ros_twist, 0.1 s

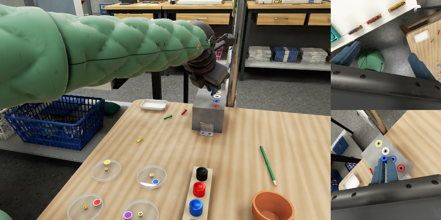R 923 -561 125, 58 24 -78, 15 -97 -18, 7. L 865 -96 356, 0 0 -100, 0 -100 0, 110. Camera 444 -994 407, 51 71 -49, 81 -59 -3

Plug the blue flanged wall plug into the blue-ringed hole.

right_twist: {linear: {x: 0.018, y: -0.020, z: -0.025}, angular: {x: -0.42, y: -0.41, z: 0.27}}
right_gripper: {position: 0.000}
left_twist: {linear: {x: 0.000, y: 0.000, z: 0.000}, angular: {x: 0.00, y: 0.00, z: 0.00}}
left_gripper: {position: 0.110}
